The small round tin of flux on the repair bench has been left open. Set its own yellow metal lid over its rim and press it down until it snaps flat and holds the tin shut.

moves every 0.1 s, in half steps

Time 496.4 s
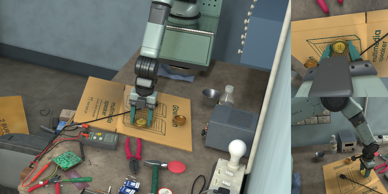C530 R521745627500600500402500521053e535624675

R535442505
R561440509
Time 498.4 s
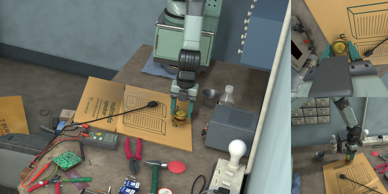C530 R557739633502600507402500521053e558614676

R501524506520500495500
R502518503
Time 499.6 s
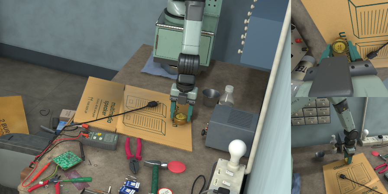C530 R558744637501600502402500521053e559614675

R500512500
R500516500
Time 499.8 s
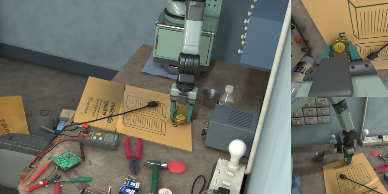C530 R558745637500600500402500521053e559614675

R500520500
R500524500
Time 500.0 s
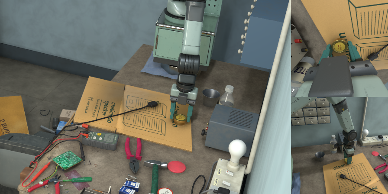C530 R558745637500600500402500521053e559614675

R500526500
hold
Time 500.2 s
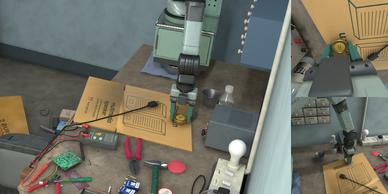C530 R558745636500600500402500521053e559615675

hold
R499516503
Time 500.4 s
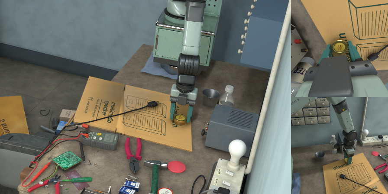C530 R558745636500600500402500521053e559615675

R499508503
R499498503
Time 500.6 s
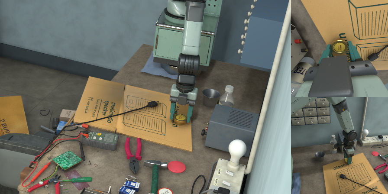C530 R558745636500600500402501521053e559615675

R499490503
R500486500
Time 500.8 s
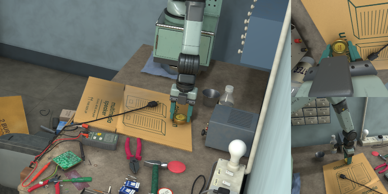C530 R558745637500600500402500521053e559614676

R500488500
R500494500
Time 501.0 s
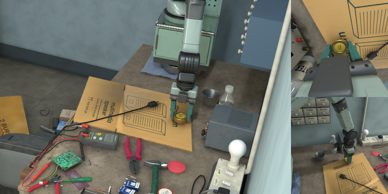C530 R558743637500600500402500521053e559613676

hold
hold
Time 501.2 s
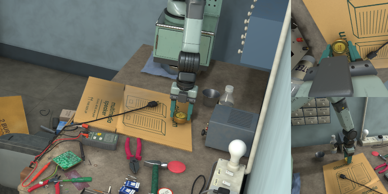C530 R558743637500600500402500521053e559613676

R500508500
R500516500
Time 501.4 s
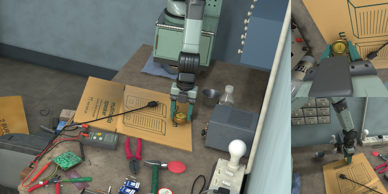C530 R558744637500600500402500521053e559613676

R500514500
R500506500500500500514
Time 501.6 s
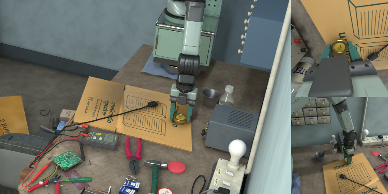C530 R558745637500600500402500521053e559615675

hold
R500502500
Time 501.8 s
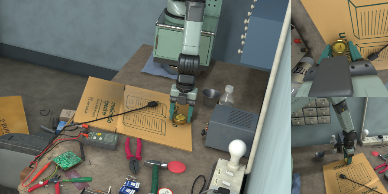C530 R558745637500600500402500521064e559615675

hold
R500498500
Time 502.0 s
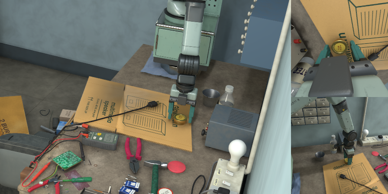C530 R558746637500600500402500521067e559615675

R500482500
R500462500
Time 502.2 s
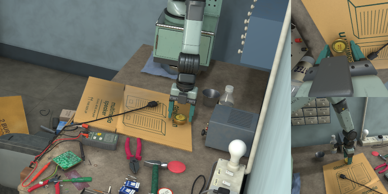C530 R558743637500600500402500521067e559614676

R499440498
R500424500500500500527
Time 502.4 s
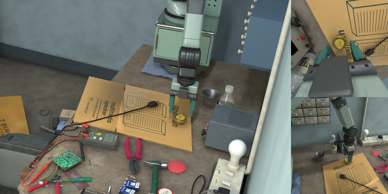C530 R557737637500600500402500521067e559610678

R500420500
R500430500
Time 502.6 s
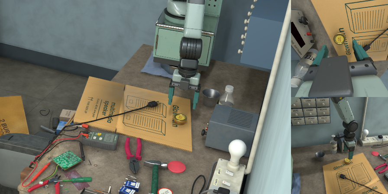C530 R558728637500600500402500521088e559603682

R500450500
R502462499
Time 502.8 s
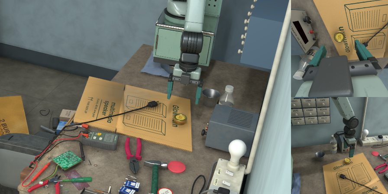C530 R558723637500600500402500521094e559599685

R500480500
hold
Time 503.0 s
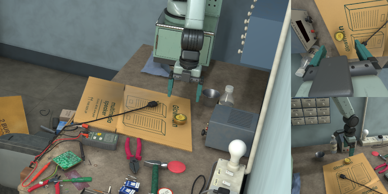C530 R558722637500600500402500521094e559598686

hold
hold
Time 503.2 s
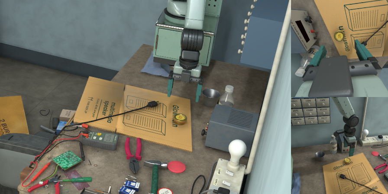C530 R557722637500600500402500521094e559598686

hold
hold
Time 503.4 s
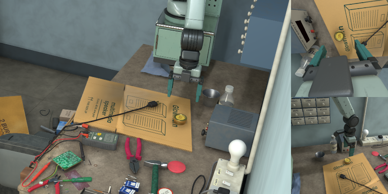C530 R557722637500600500402500521094e559598686

hold
hold
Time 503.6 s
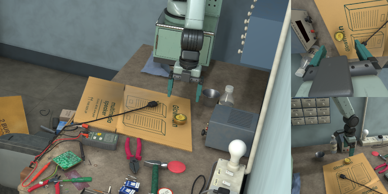C530 R557722637500600500402500521094e559598686

hold
hold
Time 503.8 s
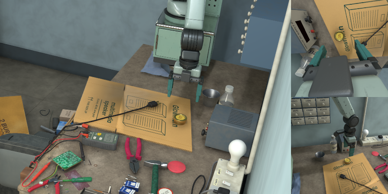C530 R557722637500600500402500521094e559598686

done
